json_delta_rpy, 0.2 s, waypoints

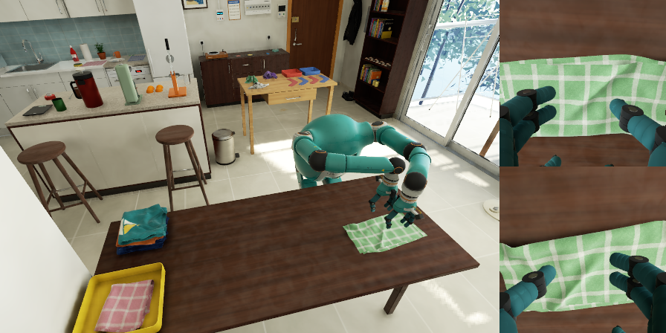R 533 -6 100, 1 -1 -100, 0 100 -1, 57, tips 0 -38 145, 12 37 146, -12 37 146. L 639 -1 103, -1 0 -100, 0 -100 0, 58, tips 0 38 145, 12 -37 147, -12 -37 146. Base. Camera 1253 -731 959, -81 14 -58, 20 98 -5

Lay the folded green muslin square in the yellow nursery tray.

{"right": {"position": {"x": 1.2, "y": -3.8, "z": -13.0}, "rotation": {"roll": 0.0, "pitch": 0.0, "yaw": 1.5}, "thumb": {"thumb_x": 0.0, "thumb_y": -0.3, "thumb_z": 0.0}, "index": {"index_x": 0.0, "index_y": 0.2, "index_z": 0.0}, "middle": {"middle_x": 0.0, "middle_y": 0.6, "middle_z": -0.2}}, "left": {"position": {"x": 0.3, "y": -1.0, "z": -13.0}, "rotation": {"roll": 0.0, "pitch": 0.0, "yaw": 1.0}, "thumb": {"thumb_x": 0.0, "thumb_y": 0.2, "thumb_z": 0.0}, "index": {"index_x": 0.0, "index_y": -0.2, "index_z": 0.0}, "middle": {"middle_x": 0.0, "middle_y": 0.1, "middle_z": -0.1}}}
